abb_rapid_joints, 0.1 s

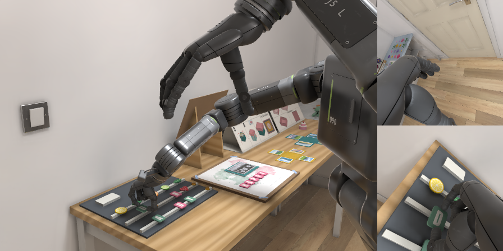R joints 64 32 -89 76 32 -74 98, 570 -237 42, 0 0 -100, 77 -64 0, 21, tips 17 22 107, 17 70 108, 6 45 63, -10 42 57, -22 41 51. L joints 95 59 -49 112 79 -107 46, 419 286 494, 0 0 -100, -100 0 0, 96, tips 15 12 123, 21 -106 124, 4 -106 125, -13 -107 122, -28 -104 102. Torso joints 384. Base. Camera 473 798 609, -4 -96 -27, -100 5 0
T_ROB_R: MoveAbsJ [63.8,31.8,-89.4,75.7,32.3,-73.6,98.5], vmax, fine, tool0;
T_ROB_R: g_MoveTo 20.6;
T_ROB_R: Set_thumb [17.1,21.5,107.2];
T_ROB_R: Set_index [17.4,69.6,107.9];
T_ROB_R: Set_middle [6.2,44.6,63.1];
T_ROB_R: Set_ring [-9.7,41.8,56.8];
T_ROB_R: Set_little [-21.7,41.4,51.4];
T_ROB_L: MoveAbsJ [94.6,58.8,-49.3,112.5,79.1,-106.9,46.2], vmax, fine, tool0;
T_ROB_L: g_MoveTo 96.0;
T_ROB_L: Set_thumb [15.0,12.0,123.1];
T_ROB_L: Set_index [21.1,-105.7,124.2];
T_ROB_L: Set_middle [4.0,-106.2,125.3];
T_ROB_L: Set_ring [-12.5,-106.9,121.5];
T_ROB_L: Set_little [-28.1,-104.4,102.2];
Set_torso [384.1];
Set_base [0.0,0.0,0.0];

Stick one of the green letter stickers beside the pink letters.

T_ROB_R: MoveAbsJ [62.6,41.6,-91.2,90.3,30.6,-76.3,103.3], vmax, fine, tool0;
T_ROB_R: g_MoveTo 5.3;
T_ROB_R: Set_thumb [16.8,25.2,105.4];
T_ROB_R: Set_index [18.3,63.4,106.0];
T_ROB_R: Set_middle [6.2,44.2,63.6];
T_ROB_R: Set_ring [-10.7,42.7,55.8];
T_ROB_R: Set_little [-21.0,40.7,52.1];
T_ROB_L: MoveAbsJ [94.4,59.0,-49.4,112.6,79.0,-106.7,46.2], vmax, fine, tool0;
Set_torso [385.7];
Set_base [0.0,-0.1,0.0];
